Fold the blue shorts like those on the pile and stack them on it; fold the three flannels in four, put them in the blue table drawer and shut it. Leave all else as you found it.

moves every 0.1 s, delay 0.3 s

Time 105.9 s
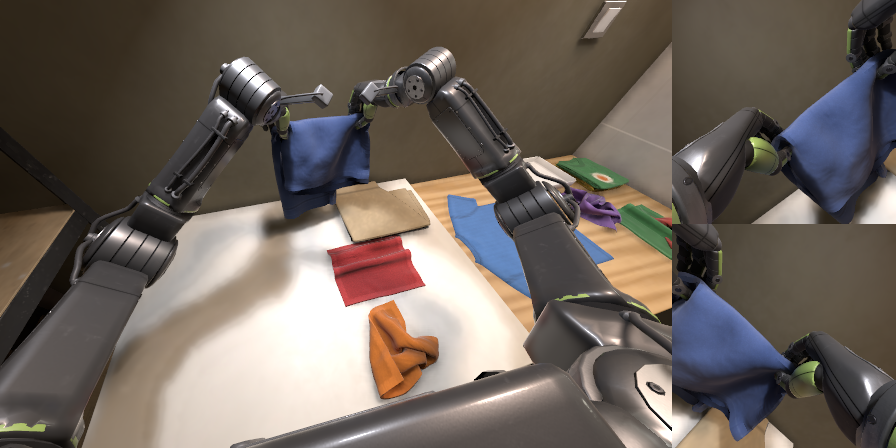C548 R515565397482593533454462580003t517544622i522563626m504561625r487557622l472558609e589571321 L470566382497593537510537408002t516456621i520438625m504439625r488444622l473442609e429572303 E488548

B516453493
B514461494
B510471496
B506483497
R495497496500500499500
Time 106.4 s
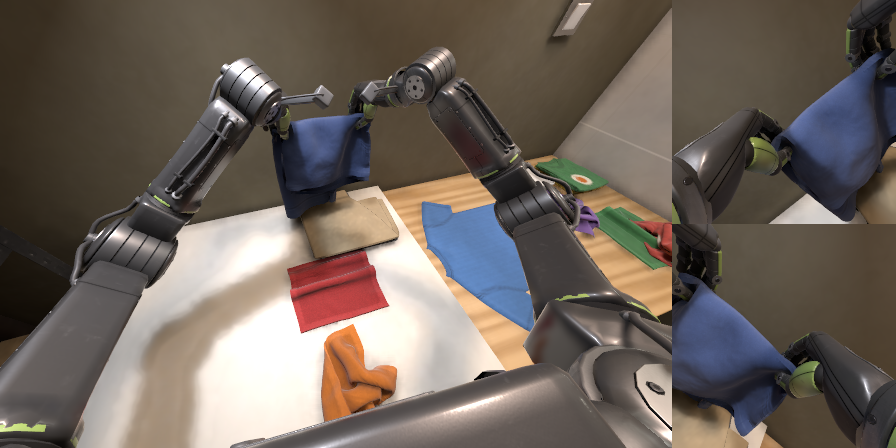C549 R515566396481593533454462580003t517544622i522563626m504561625r487557622l472558609e585571318 L469566381496593537509537408002t516456621i520438625m504439625r488444622l473442609e424572300 E488548

R496497496
hold
hold
hold
hold
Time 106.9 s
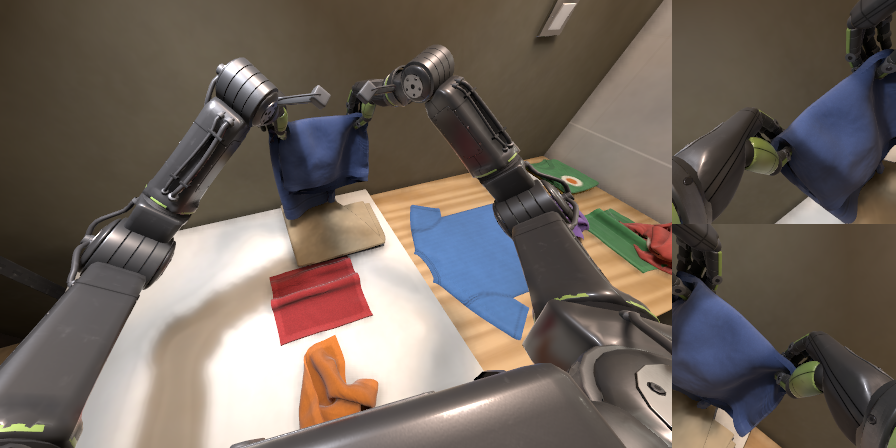C548 R514566395482593533454462580003t517544622i522563626m504561625r487557622l472558609e583571318 L468566381496593537510537408002t516456621i520438625m504439625r488444622l473442609e423572299 E488548

hold
hold
hold
hold
hold
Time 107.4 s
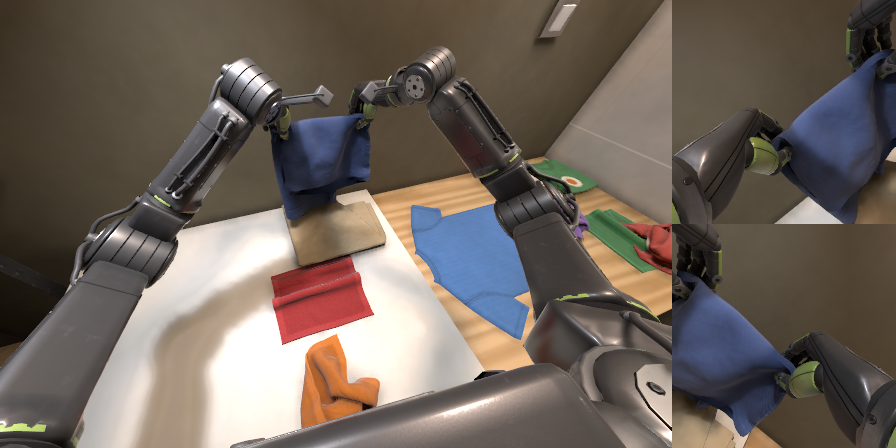C549 R515566396481593532454463581003t517544622i522563626m504561625r487557622l472558609e583571318 L469566381496593537509537408002t516456621i520438625m504439625r488444622l473442609e423572300 E488548

R500499499
hold
hold
hold
hold
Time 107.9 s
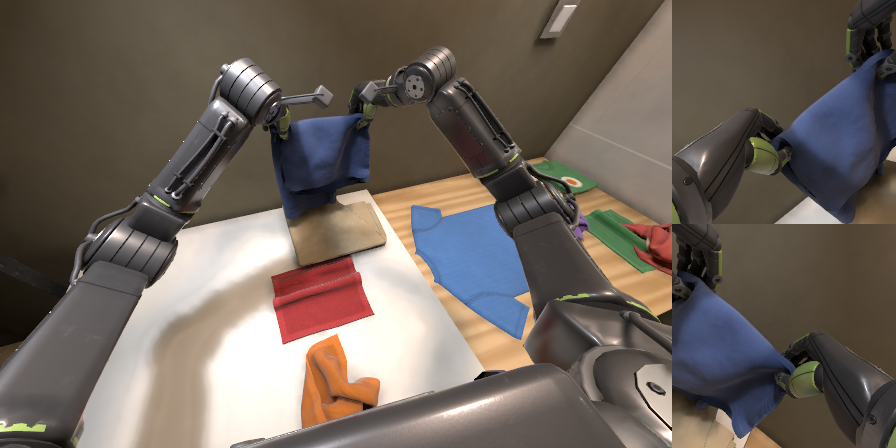C548 R515566396481593533454463580003t517544622i522563626m504561625r487557622l472558609e584571318 L469566381496593537509537408002t516456621i520438625m504439625r488444622l473442609e424572300 E488548

hold
hold
hold
hold
hold
